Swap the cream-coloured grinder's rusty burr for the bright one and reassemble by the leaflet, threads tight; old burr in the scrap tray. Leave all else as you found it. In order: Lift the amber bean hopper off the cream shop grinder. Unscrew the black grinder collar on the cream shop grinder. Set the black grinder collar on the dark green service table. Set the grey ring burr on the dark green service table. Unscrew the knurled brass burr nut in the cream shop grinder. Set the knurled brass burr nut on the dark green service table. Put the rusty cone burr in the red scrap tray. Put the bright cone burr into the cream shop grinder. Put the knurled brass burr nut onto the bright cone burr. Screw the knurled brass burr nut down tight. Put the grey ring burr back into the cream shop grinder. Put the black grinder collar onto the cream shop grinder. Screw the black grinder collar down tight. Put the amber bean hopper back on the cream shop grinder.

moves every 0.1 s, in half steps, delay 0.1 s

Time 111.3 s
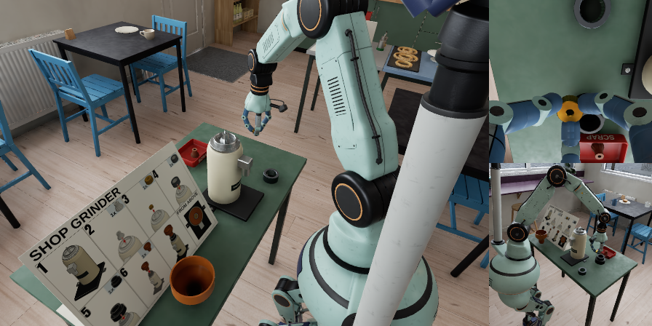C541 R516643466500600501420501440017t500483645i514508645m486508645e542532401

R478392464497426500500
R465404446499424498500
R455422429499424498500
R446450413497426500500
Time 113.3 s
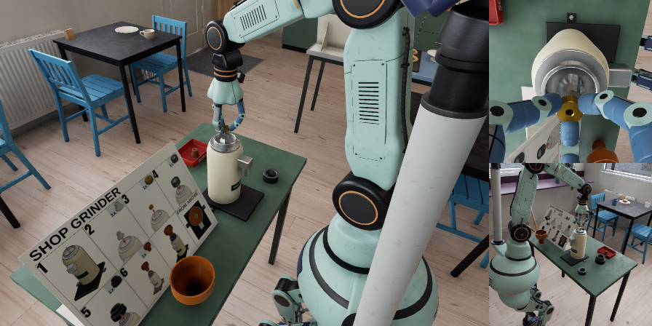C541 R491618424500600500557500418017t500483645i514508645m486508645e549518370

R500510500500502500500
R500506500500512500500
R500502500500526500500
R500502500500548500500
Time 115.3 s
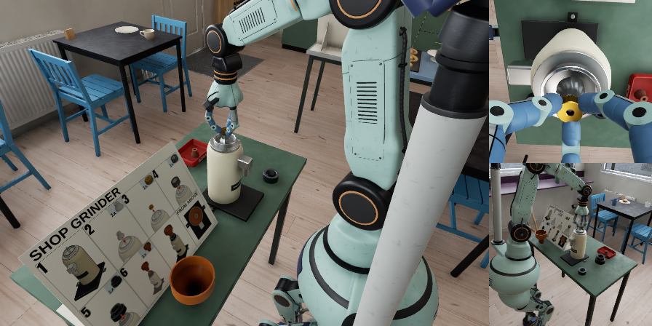C541 R491619424500600500452500588017t500483645i514508645m486509645e548519371

R499502498500616500500
R499502498500616500500
R500502500502616499500i477487484m523485484
R500502500502616499500
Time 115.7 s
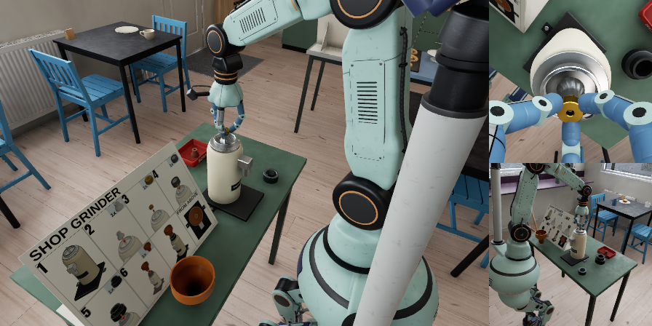C541 R491619424500600500537500593017t500483645i514508645m486509645e548519371

R499502498500616500500
R500502500501616502500
R500502500503618500500
R497502500502616499500
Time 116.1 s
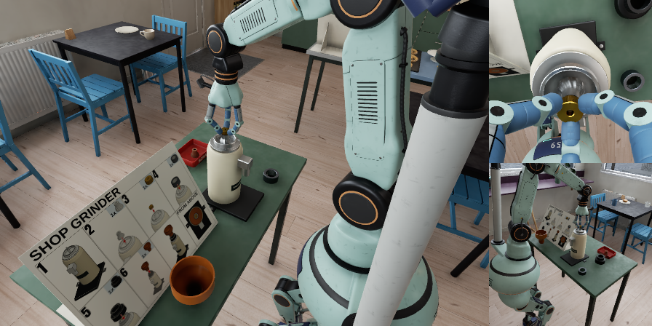C541 R491619424500600500595500532017t500483645i514508645m486508645e548519371

R497502500500612500500
R498502501500594500500
R500502500500572500500
R500502500500540500500
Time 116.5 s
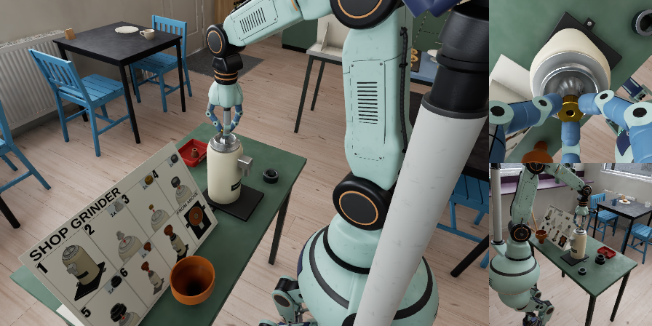C541 R491619424500600500591500458017t500483645i514509645m486509645e548519371

hold
hold
R498502501502498499500t500514493i482490489m518489489
R498502501502490499500t500505498i494496497m506496497
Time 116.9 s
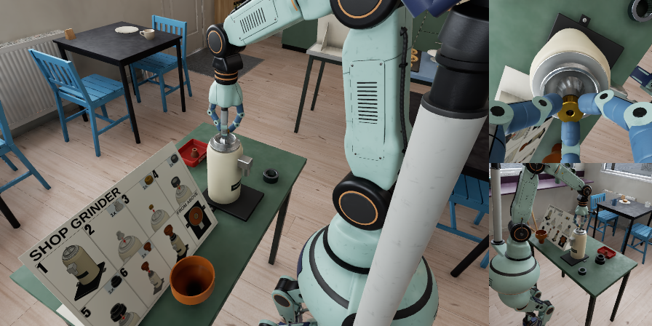C541 R491619424500600500585500448017t500483645i514509645m486508645e548519371

R498502501500470500500t500499500i501500500m499500500
R500502500498448501500t500497500i503501500m498501500
R500502500500418500500t500496500i503501500m498502500
R500500500500396500500
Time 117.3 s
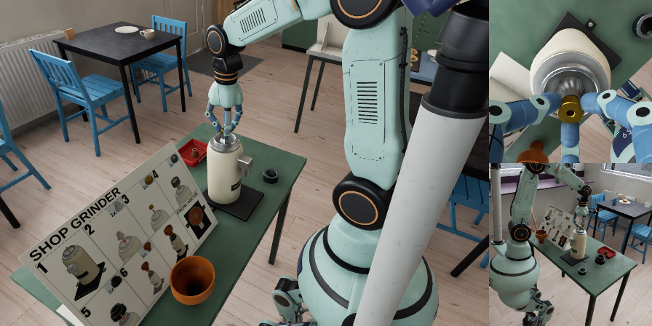C541 R491619424500600500597500475022t500481645i516510645m483509646e548519371

R500498500500388500500t500499500m499501500
R500498500498386501500t500499500i502501500m498501500
R500500500497384500500t500498501i503501501m497501501
R500500500499384498500t500497501
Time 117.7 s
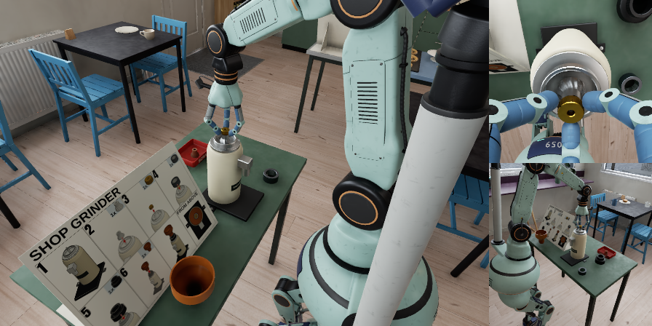C541 R491619424500600500583501556027t500479645i518511645m482511646e548518371

R498500501500384500500i502501501
R500500500498384501500m499501500
R500500500498386501500m499501500
R500500500500386500500i501500500
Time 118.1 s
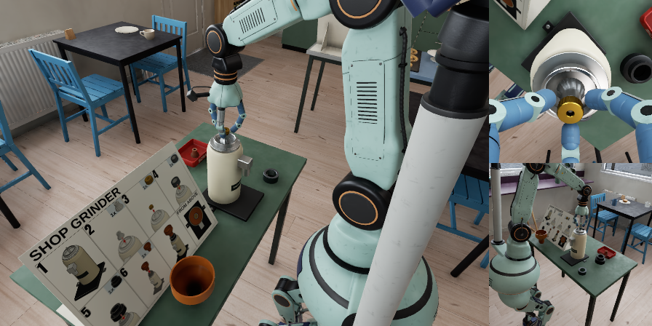C541 R491619424500600500510500600031t500476646i520512646m480512647e548519371

R500500500500384500500
R500500500499384498500
R500500500499384498500
R500500500498386501500
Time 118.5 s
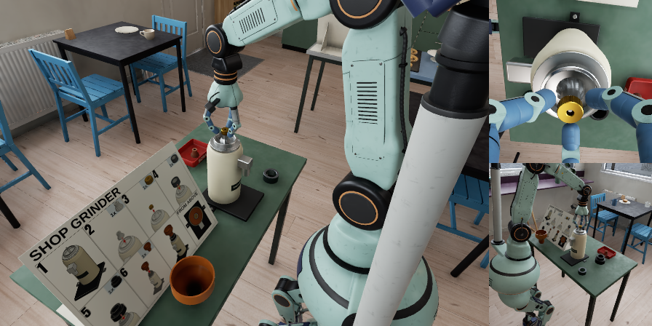C541 R491619424500600500430500571032t500476646i521512646m479512647e548519371

R500500500498384501500
R500500500500384500500
R500500500499386498500
R500500500499384498500
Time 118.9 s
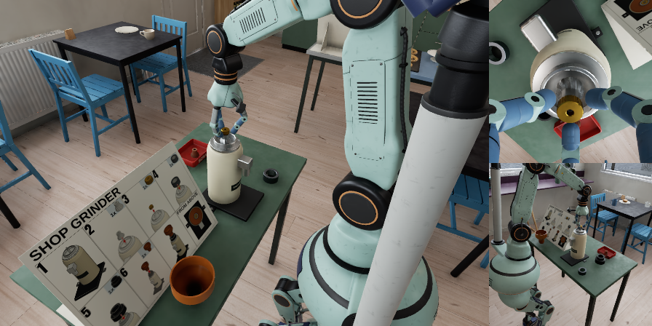C541 R491619424500600500400500492032t500476646i521512646m479512647e548519371

R500500500500386500500
R500500500500386500500
R500500500500384500500
R500500500498392501500
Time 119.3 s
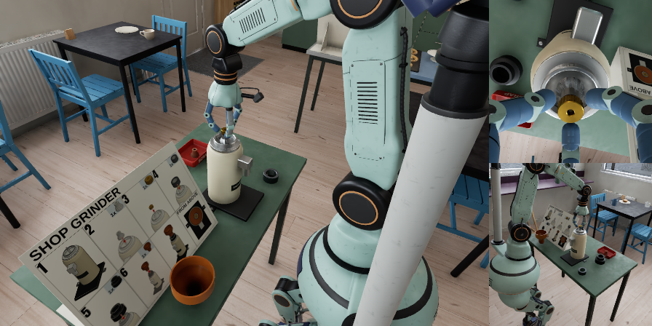C541 R491619424500600500442500419032t500476646i521512646m479512647e548519371

R500500500500432500500
hold
hold
hold
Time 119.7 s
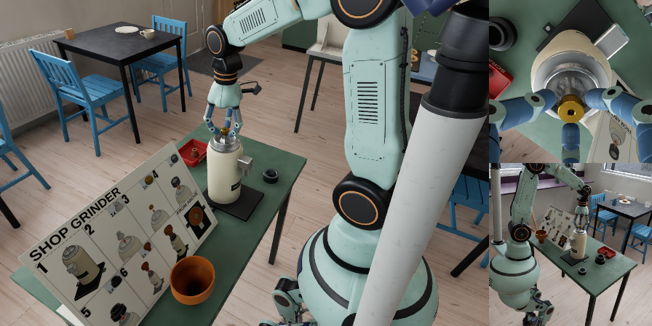C541 R491619424500600501479501402032t500476646i521512646m479512647e548518371

R500500500497484500500t500504500i496498500m504497500
R502500499497472500500
R500500500500478500500t500504500i496498500m504497500
R500500500500490500500t500504500i496498500m505497500
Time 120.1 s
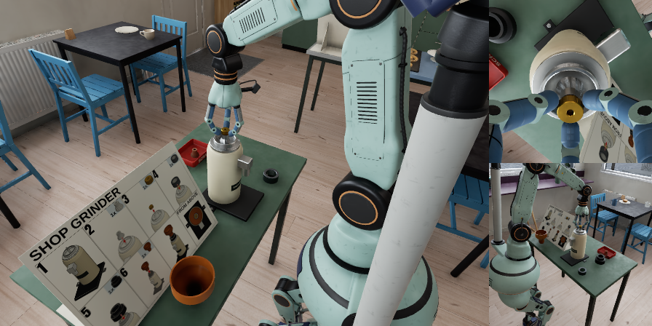C541 R491619424500600500492500400025t500479646i518510646m482510647e548519371

R500500500500500500500t500504500i496498500
R500500500500510500500t500504498i494497497m506497497
R500500500500534500500t500513493i483490489m518490488
R500500500500560500500t500522487i472484480m528484479
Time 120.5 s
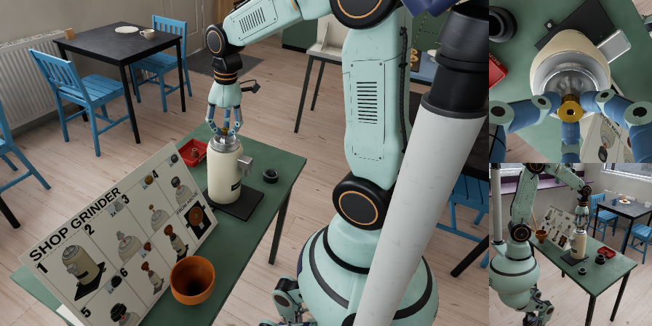C541 R491619424500600500488500401020t500482646i516509646m485509647e548519371

R500500500502586499500t500524486i470484478m529482477
R500498500502604499500
R500498500501612502500i471484479
R500498500501612502500i472484479
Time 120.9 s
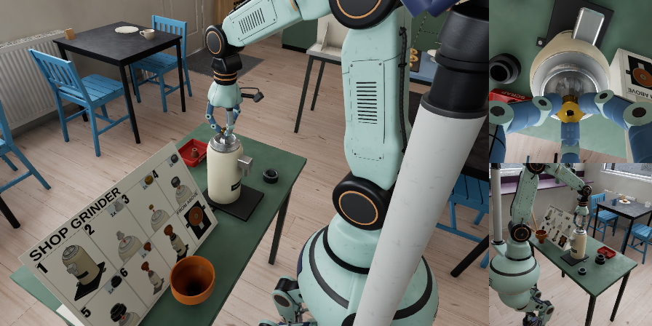C541 R491620424500600500428500431017t500483645i514508645m486508645e548519371

R500498500500612500500
R500498500500612500500
R500498500500612500500
R502498499502614499500
